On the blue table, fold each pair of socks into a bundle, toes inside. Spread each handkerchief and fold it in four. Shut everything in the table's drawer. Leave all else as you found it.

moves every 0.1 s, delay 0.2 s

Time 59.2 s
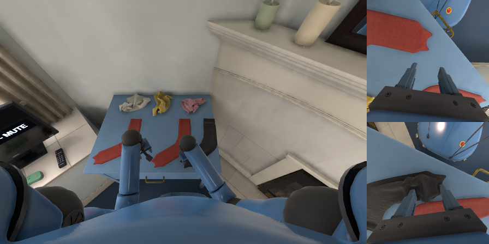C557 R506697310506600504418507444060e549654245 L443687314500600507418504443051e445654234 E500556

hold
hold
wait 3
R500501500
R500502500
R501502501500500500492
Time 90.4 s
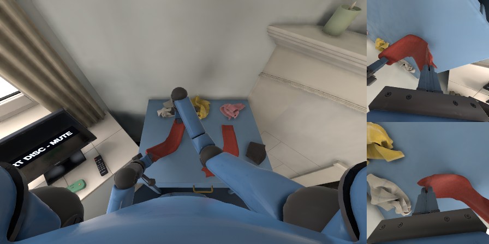C557 R492675362499600502501502400004e527634291 L455673306512576564416542465002e439640190 E500556

R503494500 L503493501507500498500
R503495500501500500500 L503493500506500498500
R503495500 L503494500506500498500
R502495500 L503495500506500499500
L502497501
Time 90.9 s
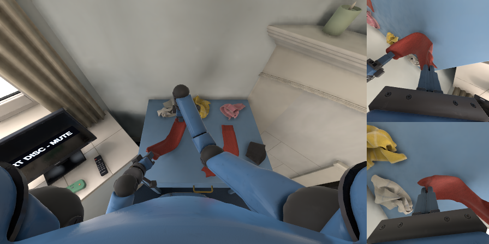C557 R494671362499600502501502400004e528634291 L456669307514566574418550472002e436636185 E500556

hold
hold
hold
hold
hold
hold
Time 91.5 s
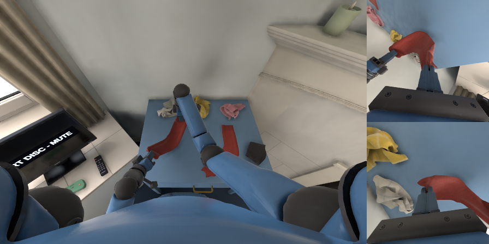C557 R495670362499600503501503400004e528634291 L457667307515562577419552474002e434634183 E500556

hold
R510496507501500500500 L510497505495499498500
R520493514 L521495511490499496500
R527491519502500501500 L529494515487498496500
R530491521502499501500 L533493516485498495500
R532493519503499500500 L534494514486499495500
R532494514503500500500 L534496511487500496500
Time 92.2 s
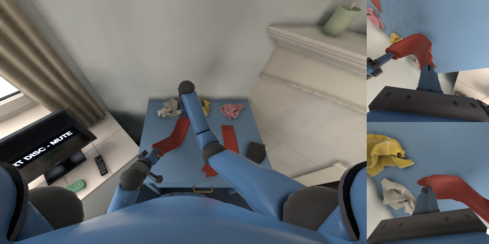C557 R502668367498600504501504400004e531633294 L465666311516570570421552466002e430642197 E500556

R534495509504500500500 L535497504489500497500
R536496505504500499500 L537498499490501497500
R538498501504500499500 L539499494490501497500
R539498499505500499500 L541499490491501498500
R540498497504500499500 L541499487492501498500
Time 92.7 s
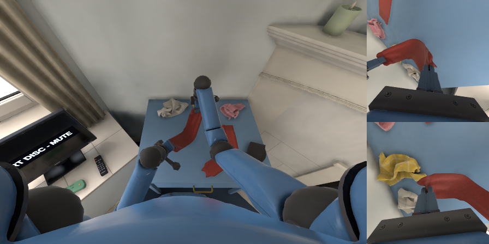C557 R520665374498599510501510401004e539634295 L484663316521582552425548454002e436652224 E500556

R539498496504501499500 L540499486492501498500
R536499495503501499500 L537499486493501498500
R533499495503500499500 L534499486494501498500
R527499496 L528499488494501498500
R521499497502500500500 L521499491495501498500
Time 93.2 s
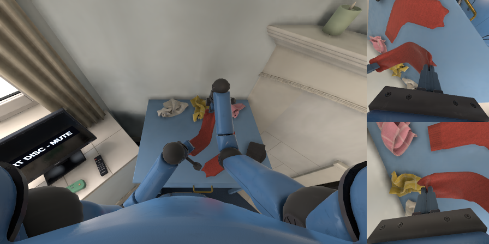C557 R541664373499598518501518402004e548639290 L506663309525589539426543448002e444654239 E500556

R512499498 L512499495
hold
L500500500
hold
hold
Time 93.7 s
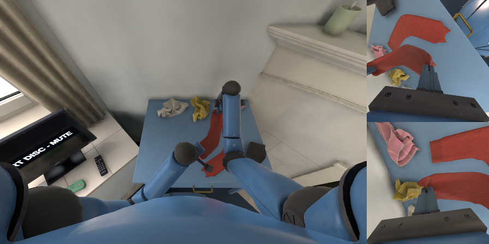C557 R551663372499598521501521402004e552640288 L516663305527590533427542446002e449654243 E500556

hold
hold
hold
B499498500
B496491500
B492481500
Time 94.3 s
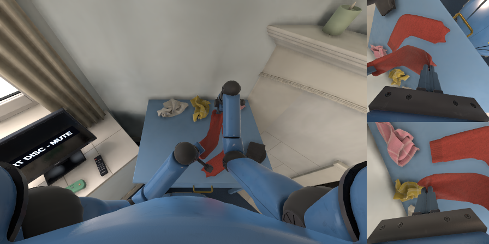C557 R551663372500598521501521402004e552640288 L516663306527590533427542446002e449654243 E500556

B489471500
B486464499
B484459499
B483458499
B484459500
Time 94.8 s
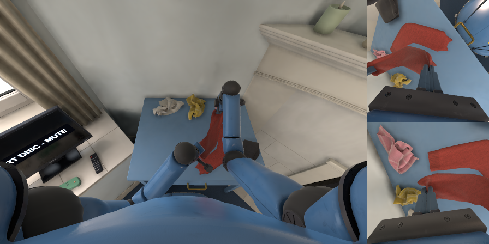C557 R551663372500598520501520402004e553640288 L516663305528590533427542446002e450654243 E500556

B485463500
B488469500
B491477499
B494486499
hold
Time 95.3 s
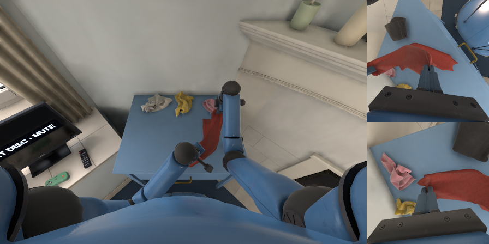C557 R550663372499598521501521402004e551640288 L515663306527590533427542446002e448654243 E500556

hold
hold
hold
hold
hold
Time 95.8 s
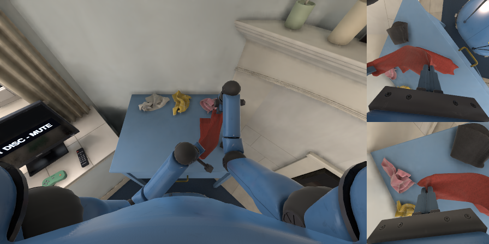C557 R551663372500598521501521402004e553640288 L516663305527590533427542446002e450654243 E500556

hold
hold
hold
hold
hold
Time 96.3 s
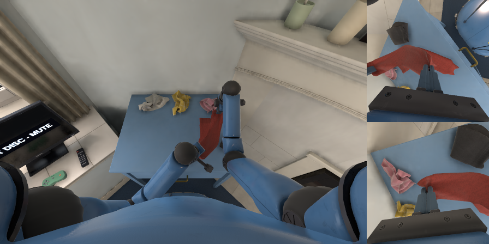C557 R551663372499598521501521402004e551640288 L516663306527590533427542446002e449654243 E500556

hold
hold
R497506501496500500500 L496506501497501503500
R493513502492500500500 L492514502493502505500
R491517502490500500500 L490518503490502507500
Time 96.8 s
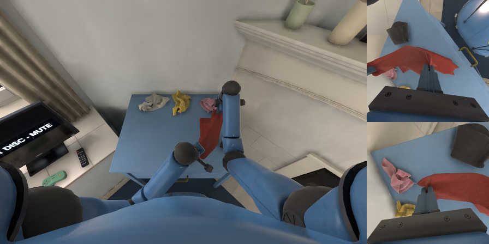C557 R551663372500598521501521402004e552640288 L516663306527590533427542446002e449654243 E500556

R491519503490499500500 L489520503490503508500
R491519504492499500500 L490519504492502507500
R491518504495500500500 L490518503494501505500
R491517503 L490517503496500504500
R491516504499500500500 L490518503497500504500
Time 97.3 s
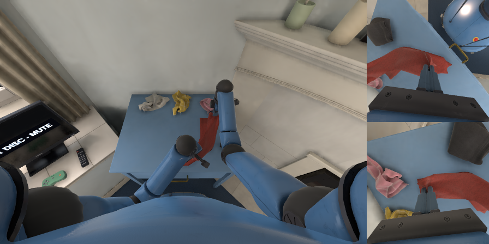C557 R546673373500600504502504400004e550636294 L511672307517597518420524445002e452653246 E500556

R491516504499500500500 L491518504497500504500
R492517504499500500500 L492518504497500504500
R492518504499500500500 L492517504496500504500
R493518505 L492517503495500505500
R493518505 L492518502495500505500
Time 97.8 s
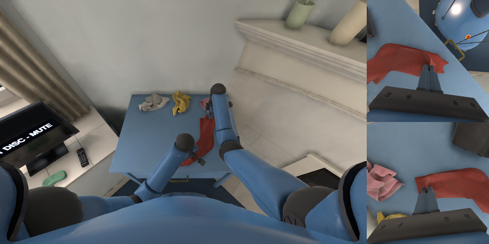C557 R542682376500600500502500400004e548634296 L506682309510599511419514443002e451654247 E500556

R493518504 L492519502495500505500
R494519503 L493519502496500504500
R495520502 L495520502497500503500
R496519502 L496519502
R497516502 L497517501
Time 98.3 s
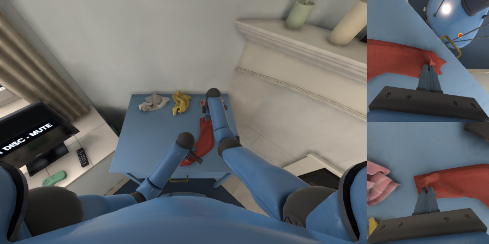C557 R538693378500600500502500400004e546632298 L501693311501600502418502443002e452653249 E500556

R499509501 L498510500
hold
hold
hold
L500500500
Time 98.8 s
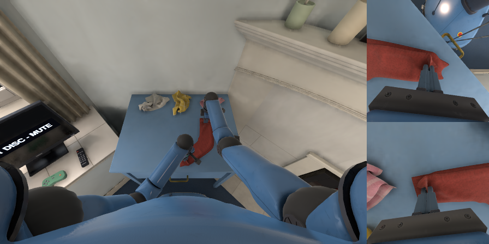C557 R537700379500600500502500400004e546631300 L500700311500600500418500443002e452653249 E500556

hold
R501500499
hold
R500500500
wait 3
R500500501500500500506 L499500499500500500510
